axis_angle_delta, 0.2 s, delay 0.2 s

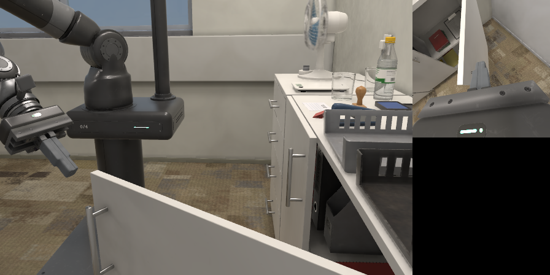R 614 135 834, 31 69 -65, 91 -42 -2, 0. Camera 1176 439 1069, -95 -10 -30, -10 99 -2

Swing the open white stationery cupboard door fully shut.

position: -0.4 -0.3 -2.1; rotation: 0.07 -0.21 0.98 6.9; gripper: 0.0
